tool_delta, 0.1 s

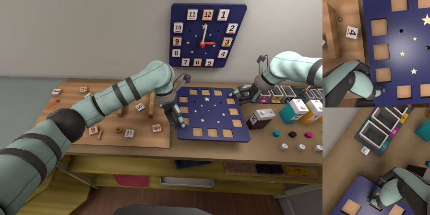R 286 476 413, -81 55 21, 53 83 -17, 10, tips 12 26 104, 17 49 105, 3 48 105. L 68 473 278, 55 49 -67, 32 -87 -37, 9, tips 13 -29 104, 17 -52 104, 3 -50 105. Base. Head 3 44. Camera 540, -1 79 61, 100 1 0

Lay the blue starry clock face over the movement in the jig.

R500503502499500500490t502513496i500492497m500496498 L500497502501500500491t501491497i500504499m500508496 B500500500 E500500
